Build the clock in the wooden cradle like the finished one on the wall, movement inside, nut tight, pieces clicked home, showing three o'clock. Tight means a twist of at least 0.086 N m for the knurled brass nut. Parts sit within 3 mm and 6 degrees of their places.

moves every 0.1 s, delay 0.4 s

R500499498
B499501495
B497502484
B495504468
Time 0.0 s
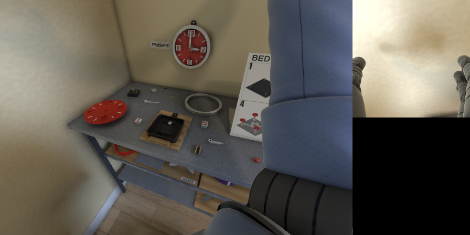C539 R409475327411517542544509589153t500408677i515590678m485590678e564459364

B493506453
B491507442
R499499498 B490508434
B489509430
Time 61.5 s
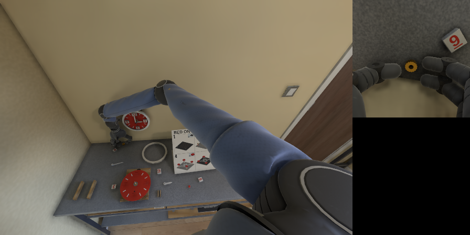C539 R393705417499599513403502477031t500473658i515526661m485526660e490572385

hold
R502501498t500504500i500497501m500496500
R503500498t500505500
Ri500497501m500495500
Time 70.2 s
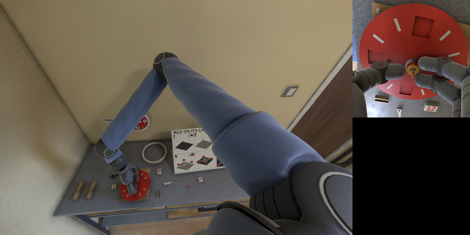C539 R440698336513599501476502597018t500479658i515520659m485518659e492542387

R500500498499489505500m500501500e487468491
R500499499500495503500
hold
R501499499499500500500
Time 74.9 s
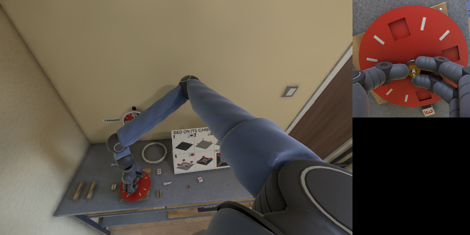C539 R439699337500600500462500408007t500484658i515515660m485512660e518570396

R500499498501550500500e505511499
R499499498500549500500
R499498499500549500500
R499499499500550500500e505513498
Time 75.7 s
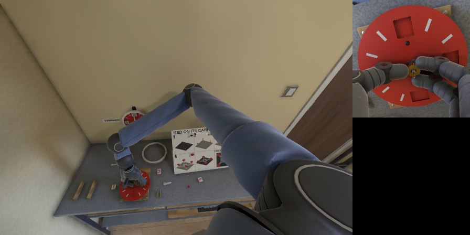C539 R440699336500600500402500519007t500484658i515516660m485512660e523581395

hold
hold
Rt500506496i500495497
Rt500503499i500498499m500499500
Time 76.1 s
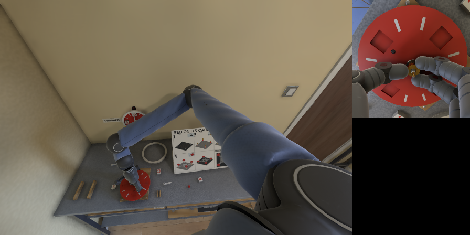C539 R439699336500600500435500576007t500484658i515515660m485512660e523583395

Rt500499500i500501500m500501500
Rt500498500i500502500m500502500
Rt500498500i500503500m500504500
Rt500497499i500504500m500505500
Rt500497499m500507500
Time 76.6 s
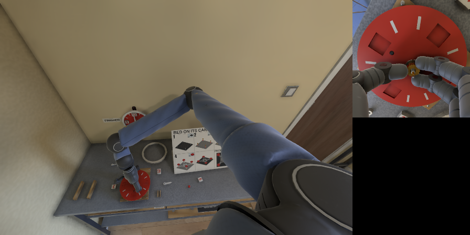C539 R439699336500600500438500578008t500483659i515515660m485511660e524584395

hold
hold
Rt500501500
hold
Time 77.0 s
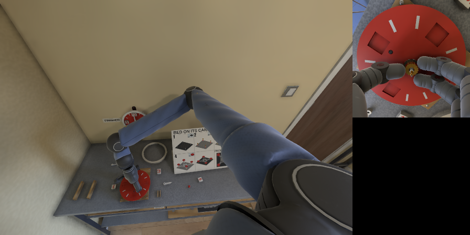C539 R439699336500600500438500578015t500479659i515518660m485515660e524584395

R499499498500490500500e494484502
R499499498500478500500e491476503
R499498499500465500500
R500499499500456500500e497489501
R500499500500451500500
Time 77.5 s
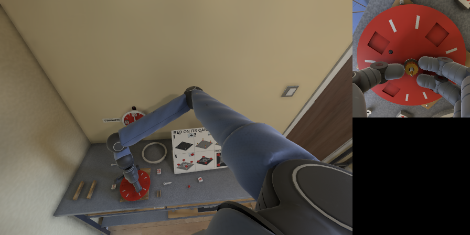C539 R439699336500600500437500578020t500478658i515520660m485520660e524583395

R500499499500451500500e496487501
R500498499500451500500
R500498499500450500500e496486501
R500499499500450500500
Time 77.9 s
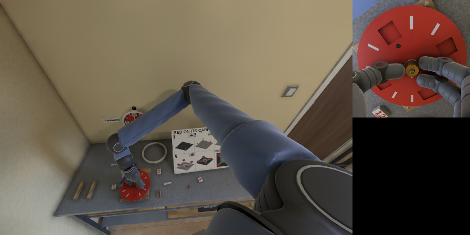C539 R439699336500600500409500541019t500479658i515520660m485520660e521575395

R499499500500452500500
R499499499500455500500
R499498499500456500500
R499498499500454500500
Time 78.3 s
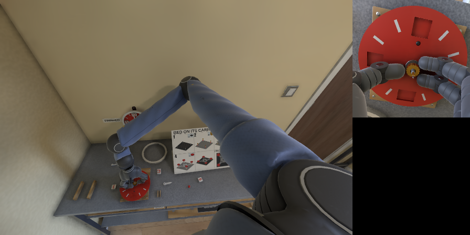C539 R440699336500600500405500469019t500479658i515520660m485520660e518570396

R499499499500452500500
R500499498500450500500
R500499499500450500500
R499499499501451500500e492486499
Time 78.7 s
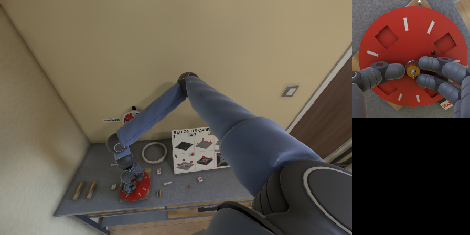C539 R439699337500600500446500416019t500479658i515520660m485520660e516565396

R499499498501451500500
R499498498500451500500
R500498499500450500500e492485499
R499499498500450500500
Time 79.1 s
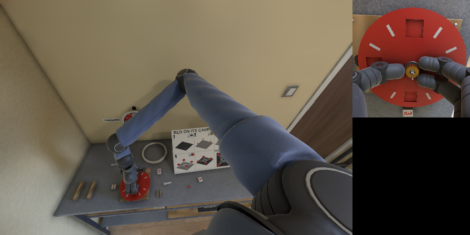C539 R439699337500600499516499401019t500479658i515520660m485520660e514561395

R499499498500451500500e490485497
R499499498500451500500
R500498499500451500500e490485496
R500499499500450500500
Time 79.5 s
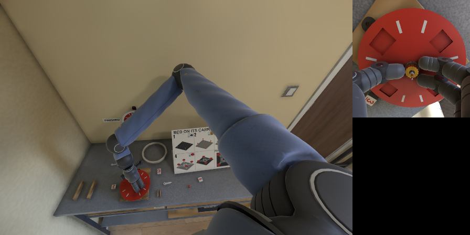C539 R439699336500600500578500438019t500479658i515520660m485520660e510554394

R500499498500451500500e488483495
R500499498500451500500
R500499498500450500500
R500499499500451500500
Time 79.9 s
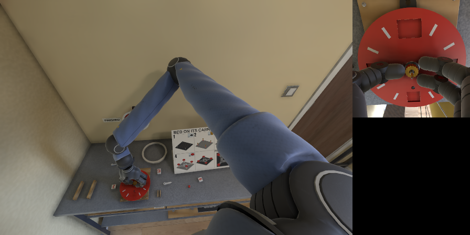C539 R439698336500600500600500497019t500479658i515520660m485520660e505547393

R500498499500450500500e489483494
R500499498500451500500
R500498499500451500500
R500498499500451500500
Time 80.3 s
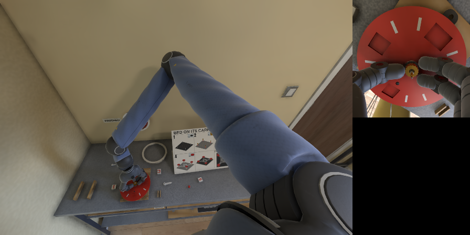C539 R439700336500600500570500571019t500479658i515520660m485520660e499541390

R500499499500453500500e494491496
R500499499500461500500e502503501
R501499499500472500500
R501499499500486500500
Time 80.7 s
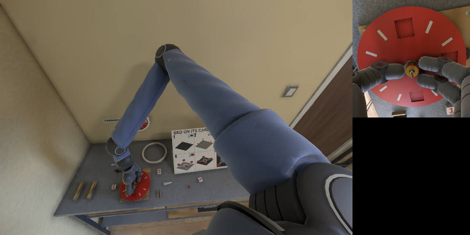C539 R439699336500600500504500600019t500479658i515520660m485520660e494534387

hold
hold
Rt500502500i500497500m500498500
Rt500505500i500495500m500495500
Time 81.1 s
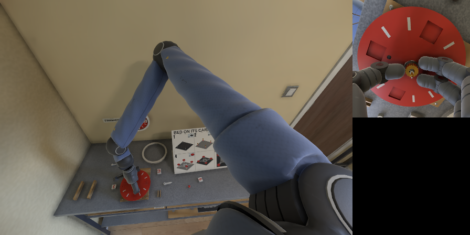C539 R440699336500600500449500586019t500479658i515520660m485520660e493532387

Ri500495500
Rt500499500i500495500m500495500
Ri500495500m500495500
Ri500500499m500495500
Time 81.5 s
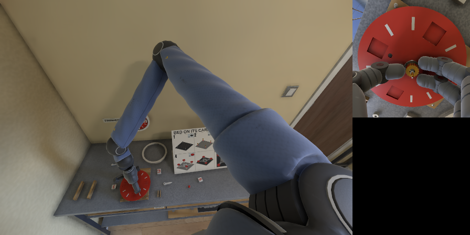C539 R440699336500600500446500584017t500480658i515519660m485519660e492532386

Rm500495500
Rt500502500i500498499m500500499
Rt500505499i500495499m500499499
Rt500506498m500498498
Rt500505497i500495498m500496498
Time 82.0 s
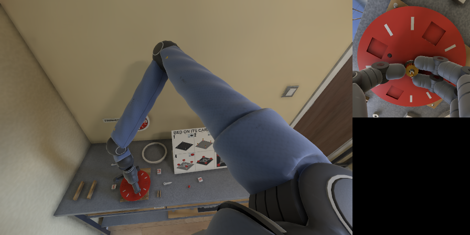C539 R440699336500600500446500584012t500479658i515515660m485512660e492532386

hold
Rt500505498i500494498m500496498
Rm500496498
Rt500506498
R499499499500509500500
R498499499500522500500t500506497m500496498e512516507
R499499500500534500500i500494497e523528513
R499499500500541500500t500507497m500495498
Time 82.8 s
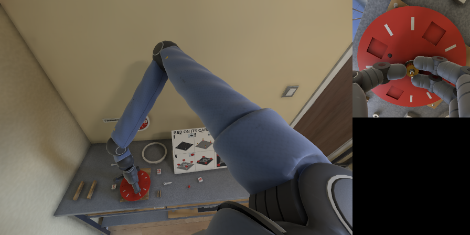C539 R440699336500600500446500584008t500481658i515513660m485511660e492532386

R499499500500545500500t500508496i500493496m500494497
R498499500501548500500
R498499500501549499500i500494497m500495498
R499499500500550500500
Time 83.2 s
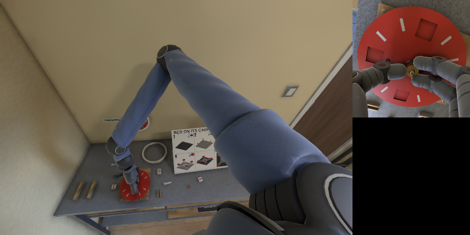C539 R440699336500600500466500594008t500482658i515512660m485511660e497537389

R499499500500550500500
R499498500500550500500e511515504
R499499500500549500500
R499499501501549500500
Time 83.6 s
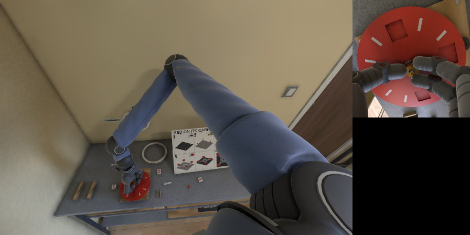C539 R439699336500600500532500595007t500482658i515512660m485511659e503546392

R500498501501550500500
R499499501500550500500e512516503
R499499501500550500500
R500499500500550500500
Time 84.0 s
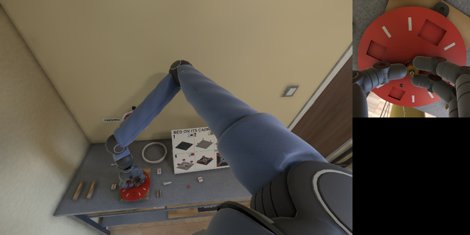C539 R439698336500600499591500541007t500482658i515512660m485511660e508552394

R500499500500549500500e511514502
R500499500500549500500
R499498500500550500500
R500499500500548500500e505504501
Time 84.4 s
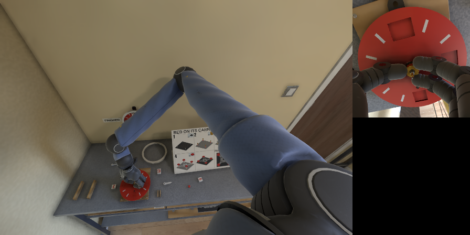C539 R439699336500600500597500477007t500482658i515512660m485511660e512560395

R500499500500546500500
R499498500500545499500e503506500
R500498499500546499500
R500499499500548500500
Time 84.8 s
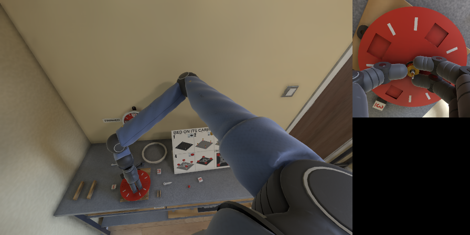C539 R439699337500600500550500413007t500483658i515512660m485512660e516567396

R500499499500549500500e509514500
R500498499501550500500
R499499499501550500500e506511500
R499499499500550500500
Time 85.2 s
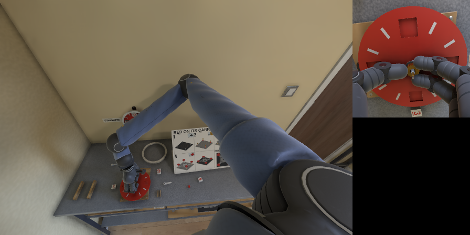C539 R439699337500600500483500401007t500483658i515512660m485512660e517569396

R499498499500550500500
R500499499500550500500e507512499
R500499499500549500500
R499498500500549500500
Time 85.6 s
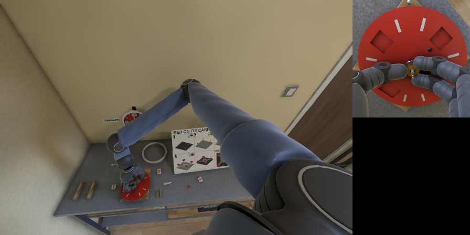C539 R439699336500600500422500438007t500483658i515512660m485512660e520574396

R499499500500550500500e505512498
R499499500500547500500e502505499
R499498500500538500500e498489502
R499498500500528500500
